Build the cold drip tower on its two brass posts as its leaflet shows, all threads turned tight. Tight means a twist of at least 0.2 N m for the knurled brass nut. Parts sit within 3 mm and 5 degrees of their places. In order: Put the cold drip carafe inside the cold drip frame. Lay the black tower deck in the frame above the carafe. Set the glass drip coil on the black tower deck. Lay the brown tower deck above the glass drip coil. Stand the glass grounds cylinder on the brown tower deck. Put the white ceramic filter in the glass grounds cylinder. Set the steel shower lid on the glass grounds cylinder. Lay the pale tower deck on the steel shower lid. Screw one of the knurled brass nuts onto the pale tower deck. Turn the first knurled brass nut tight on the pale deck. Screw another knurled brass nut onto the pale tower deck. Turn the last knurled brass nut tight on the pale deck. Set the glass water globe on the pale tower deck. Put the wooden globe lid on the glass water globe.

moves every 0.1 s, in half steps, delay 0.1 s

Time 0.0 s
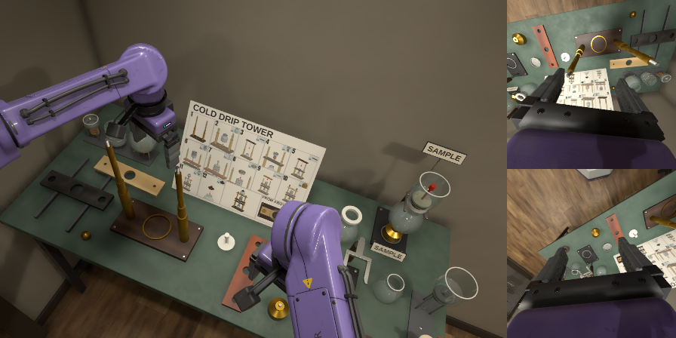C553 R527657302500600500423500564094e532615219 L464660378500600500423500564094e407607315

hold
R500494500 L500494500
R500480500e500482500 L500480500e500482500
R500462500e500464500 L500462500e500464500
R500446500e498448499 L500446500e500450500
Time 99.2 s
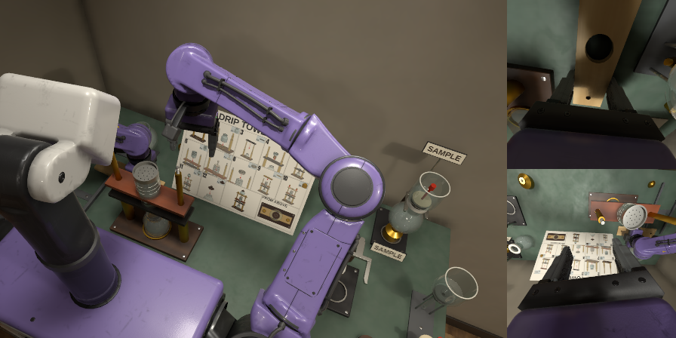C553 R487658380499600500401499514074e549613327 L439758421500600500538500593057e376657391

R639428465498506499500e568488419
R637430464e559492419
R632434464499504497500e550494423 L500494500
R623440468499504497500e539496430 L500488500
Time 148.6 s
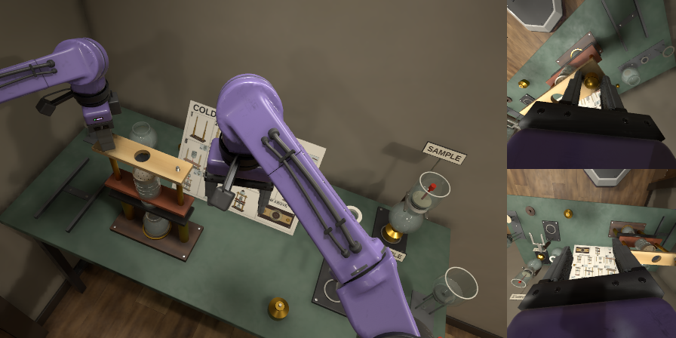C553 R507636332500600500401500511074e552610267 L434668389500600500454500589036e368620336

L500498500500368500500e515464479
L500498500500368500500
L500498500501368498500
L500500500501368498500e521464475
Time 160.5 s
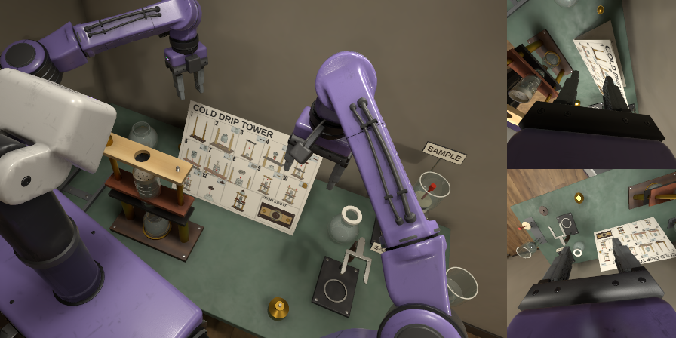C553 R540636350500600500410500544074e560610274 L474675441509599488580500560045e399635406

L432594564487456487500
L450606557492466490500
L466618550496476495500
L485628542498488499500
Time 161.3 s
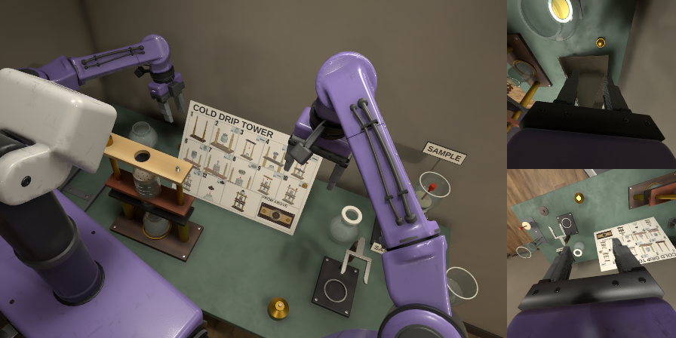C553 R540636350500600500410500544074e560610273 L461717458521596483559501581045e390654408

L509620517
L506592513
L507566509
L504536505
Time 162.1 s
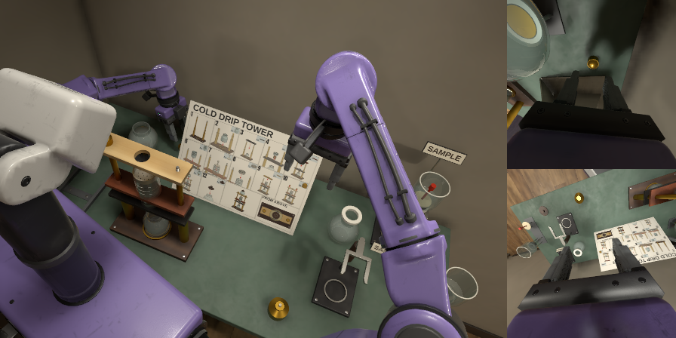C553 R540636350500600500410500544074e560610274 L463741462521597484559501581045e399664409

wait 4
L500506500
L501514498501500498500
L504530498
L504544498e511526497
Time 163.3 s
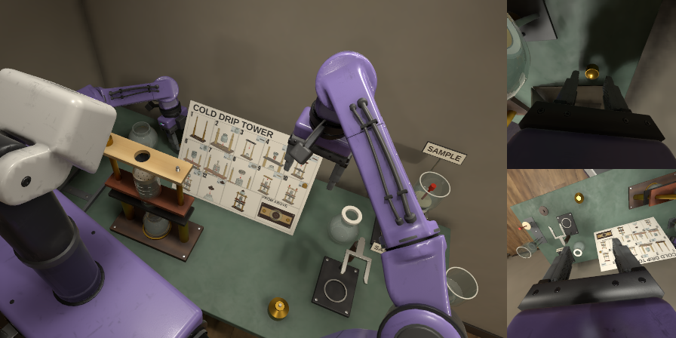C553 R540636350500600500410500544074e560610273 L464753461521596484559500581045e403670408

L501520498
L501510498
hold
hold
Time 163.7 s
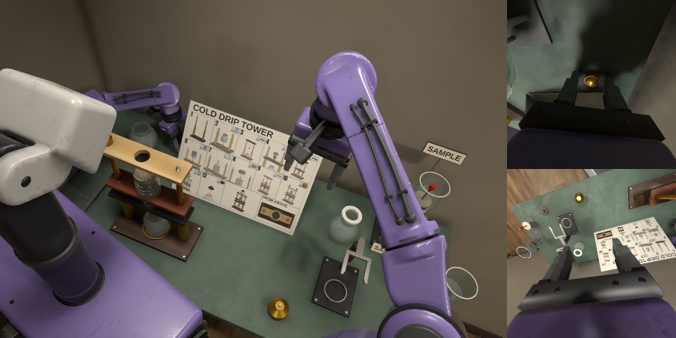C553 R540636350500600500410500544074e560610274 L465757461521597485559500581045e405672408

L500500500
L500500500500500500468
hold
hold
hold
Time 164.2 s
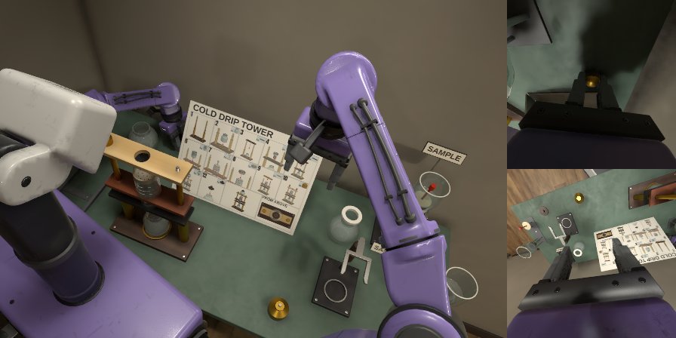C553 R540636350500600500410500544074e560610274 L465757461521597485559500581024e405672408

L500496500
L500492500
L500480500
L501464498
L499454497
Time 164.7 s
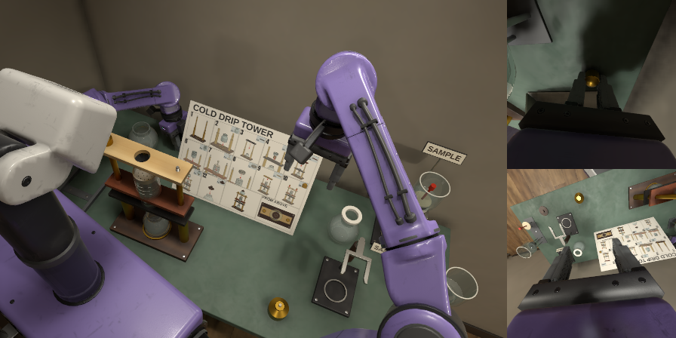C553 R540636350500600500410500544074e560610274 L465756461521597485559500581024e404671408

L498454499
L500466500
L499478502
hold
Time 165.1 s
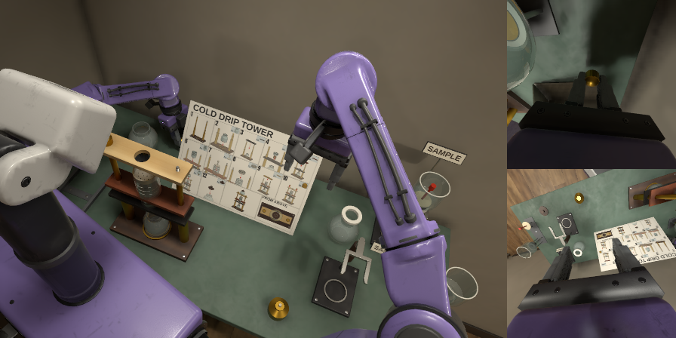C553 R540636350500600500410500544074e560610274 L465748461521597485559499581024e401667409

L500496500
hold
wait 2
L499494495
L496484486500498500500
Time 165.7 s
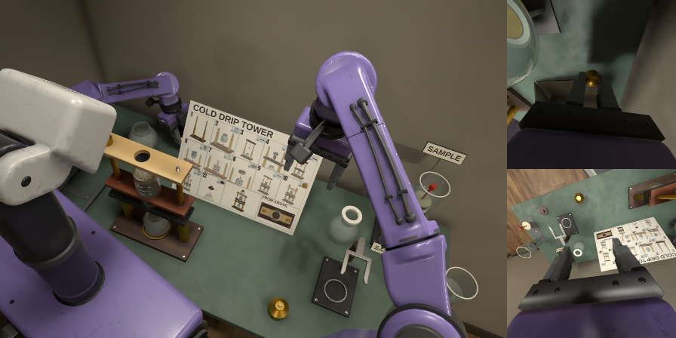C553 R540636350500600500410500544074e560610274 L465747461521597485559500581024e401667409

L490462473500492500500
L484440456500488500500e430472496
L476416437498484499500
L471400423498482499500
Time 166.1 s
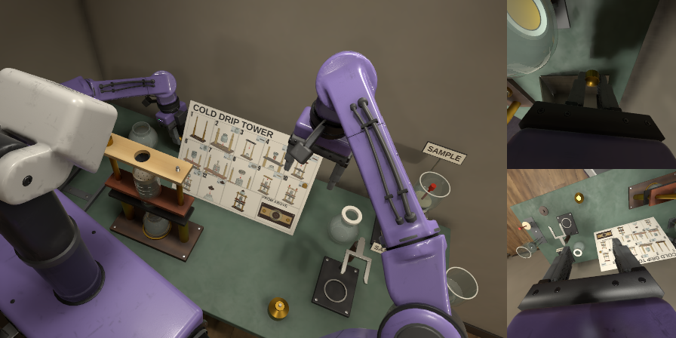C553 R540636350500600500410500544074e560610274 L463741457522597487556499583024e394663409

L469388415497480501500
L470386408497480501500
L479386406497478501500
L488388405497478501500
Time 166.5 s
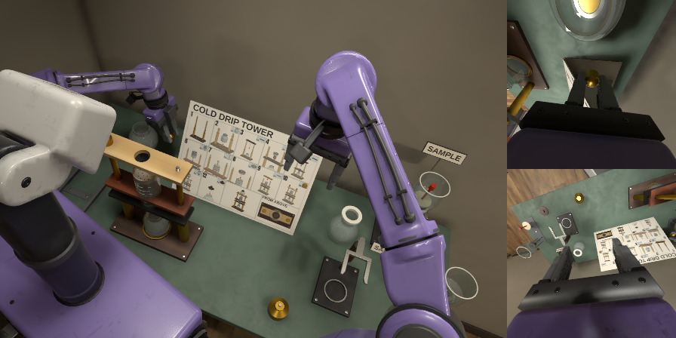C553 R540636350500600500410500544074e560610274 L458722442524597490545498589024e376655404

L505388405497478501500
L517390403497480501500
L529392403497480501500e496476495
L534394402497480501500e506474501
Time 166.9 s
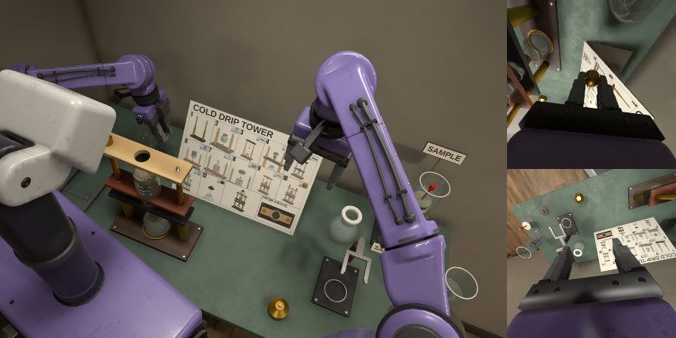C553 R540636350500600500410500544074e560610274 L458702425525596493532499595024e367650398

L538394399497480501500
L538392399497480501500
L536394398499478502500
L536396396499476502500
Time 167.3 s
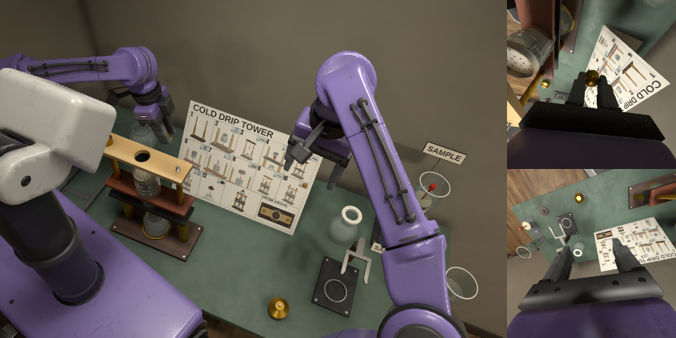C553 R540636350500600500410500544074e560610274 L465683408526596495520499598024e369644399

L535400393500472500500
L534404390498470499500e549426496
L530416394498468499500e549428492
L527430402497470501500
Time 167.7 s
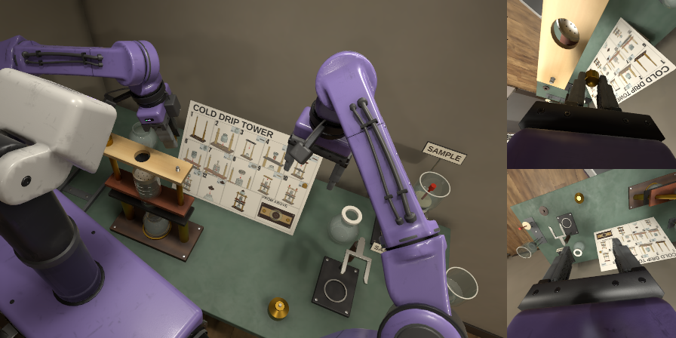C553 R540636350500600500410500544074e560610274 L472665389526597500503499600024e376631399

L522454423498476499500
L516476445498482499500
L508496470
L503506488
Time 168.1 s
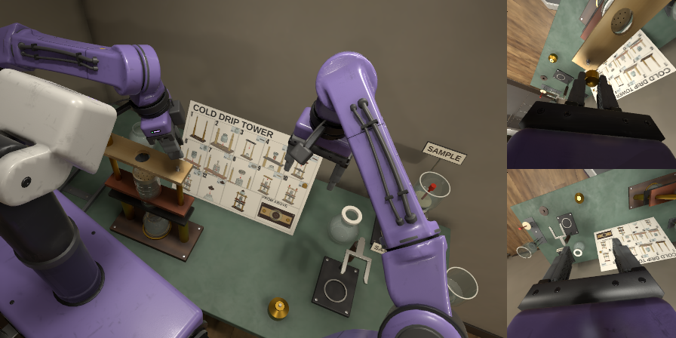C553 R540636350500600500410500544074e560610274 L476656374526596504487499599024e383620397

hold
L501504498
hold
hold
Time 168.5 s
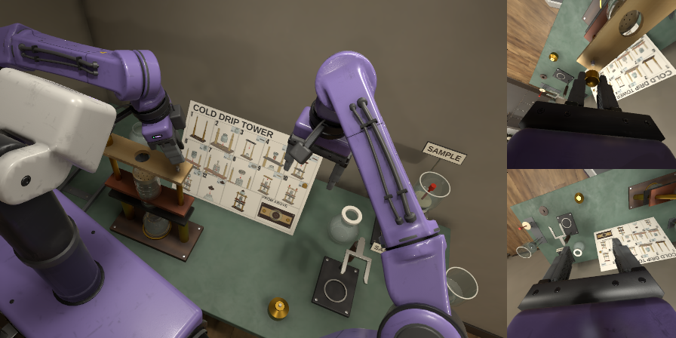C553 R540636350500600500410500544074e560610274 L476656373526596504485500599024e384620397

hold
hold
hold
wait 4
L499502502
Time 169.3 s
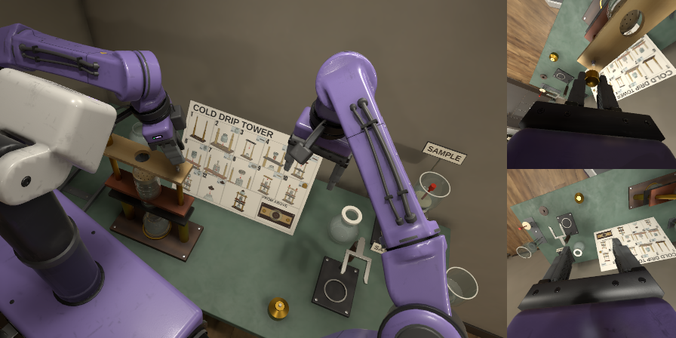C553 R540636350500600500410500544074e560610274 L477657373526596504486500599024e384620397

L499508502499498502500
L499518502
L500526500
L500530500
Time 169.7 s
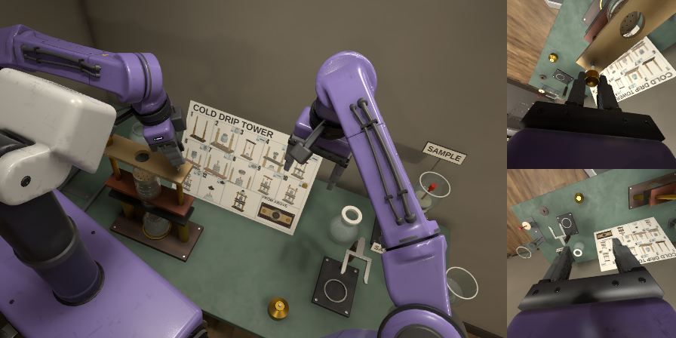C553 R540636350500600500410500544074e560610274 L476659373525597504485500599024e384620397

L500528500
L500520500
L500512500
hold
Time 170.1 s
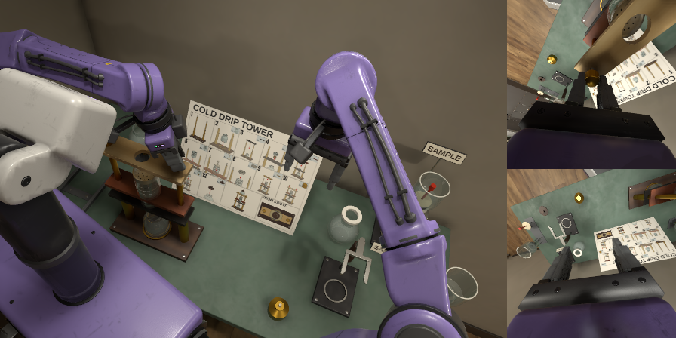C553 R540636350500600500410500544074e560610274 L477663373525597504485500599024e384622398

hold
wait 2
L500502500
L500504500
L500508500
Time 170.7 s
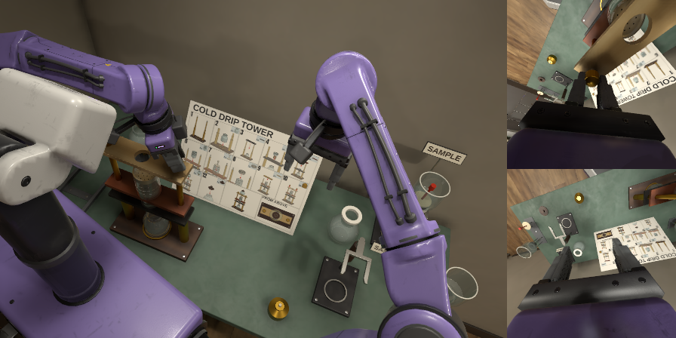C553 R540636350500600500410500544074e560610274 L477664373525597504485500599024e384622398

L500510500
L498512499
L498510499
L500508500
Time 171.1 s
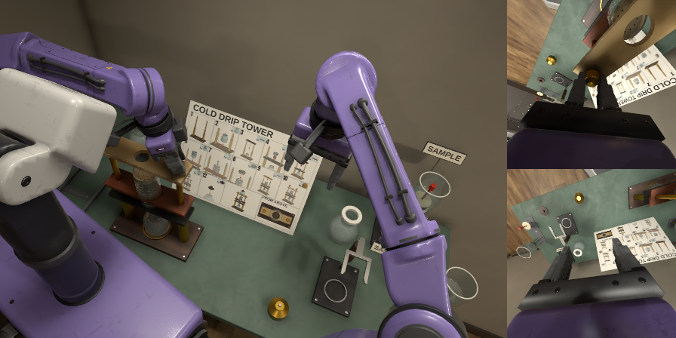C553 R540636350500600500410500544074e560610274 L477666373525597504485500599024e384622398

L500506500
hold
L500500500
hold
hold
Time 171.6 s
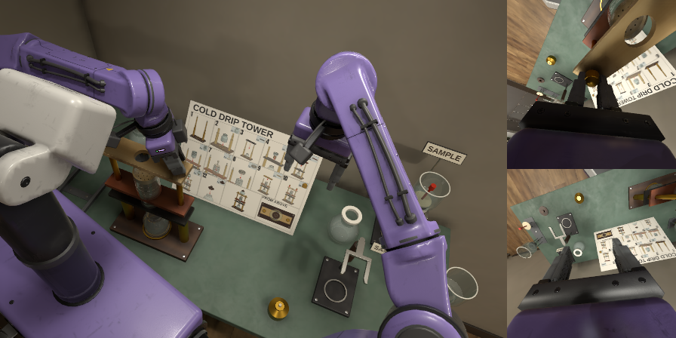C553 R540636350500600500410500544074e560610274 L477666373525597504485500599024e384623398

hold
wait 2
L498500499500508500500
L498500499500516500500
L498500499500528500500
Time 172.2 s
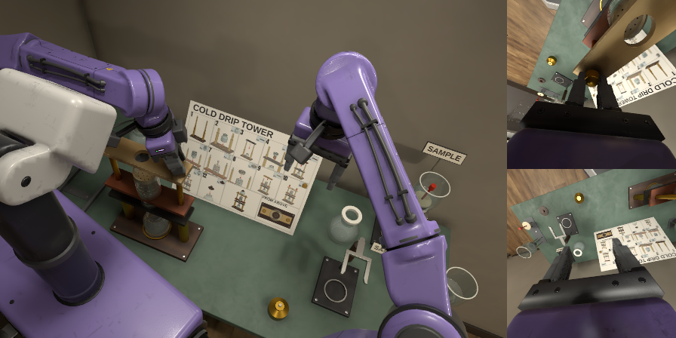C553 R540636350500600500410500544074e560610274 L477666373526597503487500599024e384623398

L499500497500536500500
L499500497500542500500
L499500497500544500500
L499500497500546500500
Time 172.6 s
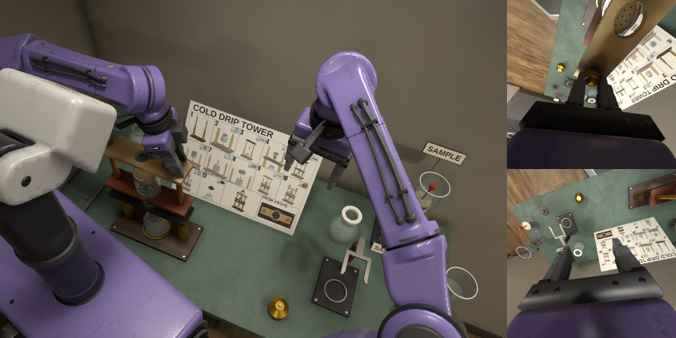C553 R540636350500600500410500544074e560610274 L477666373526597497510500600024e384625399

L499500497500544500500e506520510
L498500496500544500500
L498500496500544500500
L498500496500544500500
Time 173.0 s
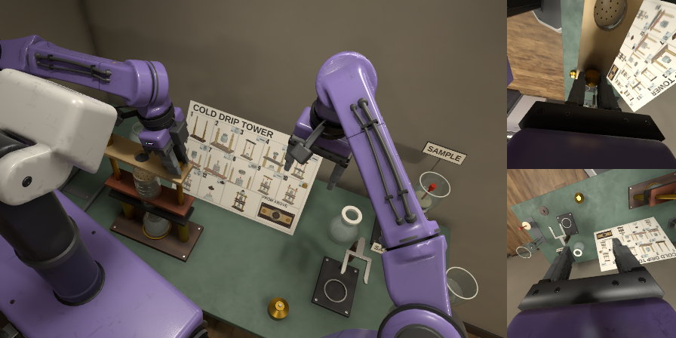C553 R540636350500600500410500544074e560610274 L477666372524597490537500593024e384628401

L498500496500544500500
L498500496500544500500
L497500498500544500500
L497500498500544500500e516514509
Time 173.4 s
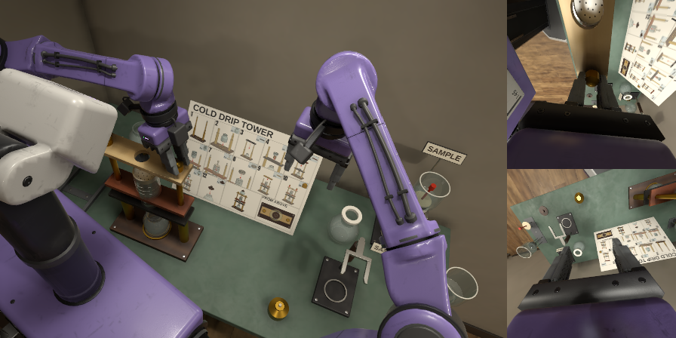C553 R540636350500600500410500544074e560610274 L476666372520597484561500579024e386630402

L497500498500542500500
L497500498500536500500
L497500498500528500513
hold
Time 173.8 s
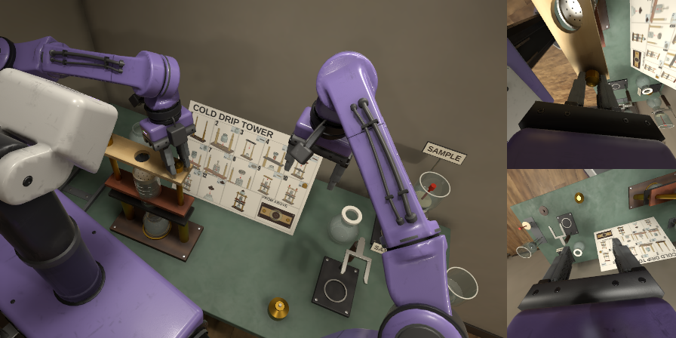C553 R540636350500600500410500544074e560610273 L476666372516597480579500561024e388632404

hold
L500500500500502500500
L500500500502500501500
L500500500507494504500
L499502502511488509500
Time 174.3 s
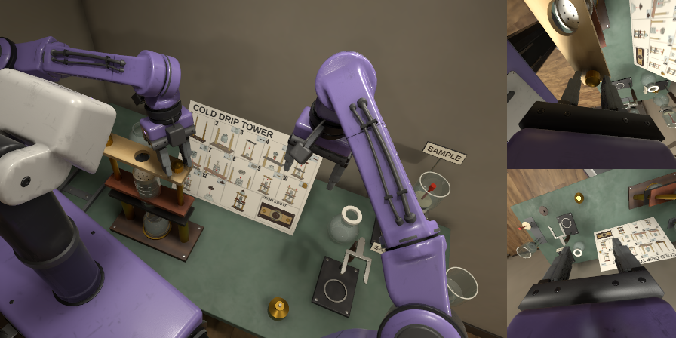C553 R540636350500600500410500544074e560610274 L476666372514597479582500557037e389632404

L499502502518482513500
L498502503522478518500
L498502503524476519500
L497502505523476520500
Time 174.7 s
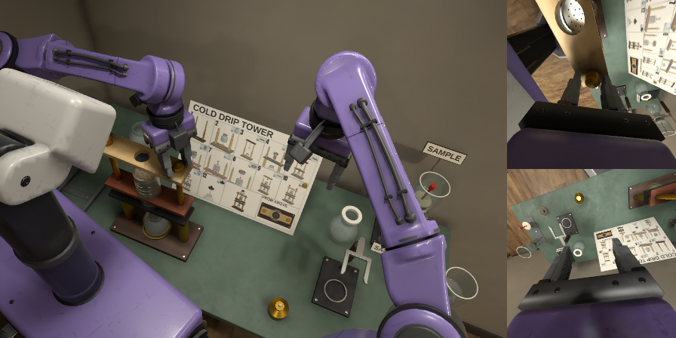C553 R540636350500600500410500544074e560610274 L476667372509599490576500565037e392627403

L498502503515484514500e524474491
L498500503508492507500
hold
hold
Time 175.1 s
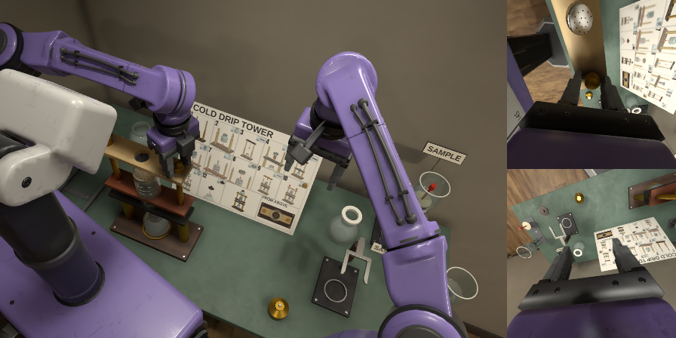C553 R540636350500600500410500544074e560610274 L475667373500600500568500573037e397622401

L498500499
L499500497500496500500
L501500498500474500500
L501500498500448500500
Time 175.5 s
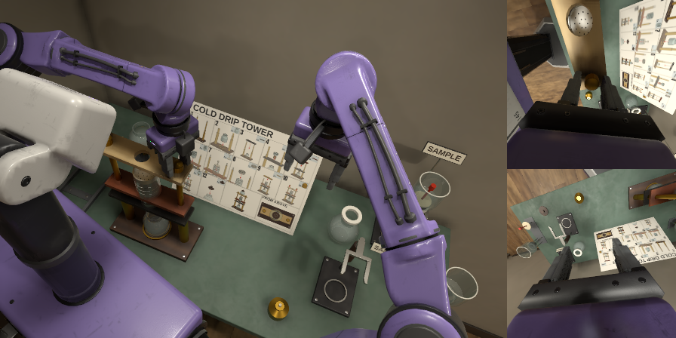C553 R540636350500600500410500544074e560610274 L475667373500600500568500573037e397622401

L500500500500418500500e491472483
L498500499500398500500
L500500500500386500500e489464475
L500500500500384500500
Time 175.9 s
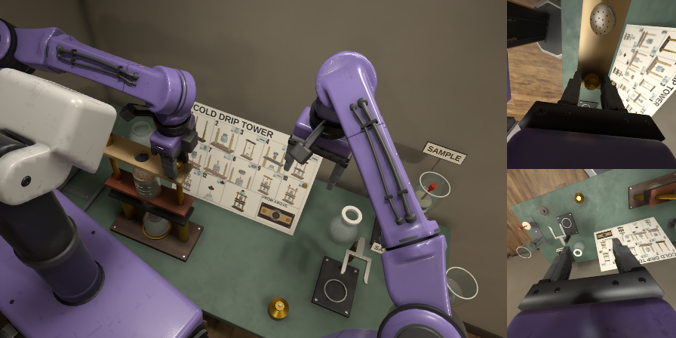C553 R540636350500600500410500544074e560610274 L475667373500600500530500595037e395617398

L500498500500396500500
L500498500500422500476e493474480
L500498500500478500500
L500500500500534500500
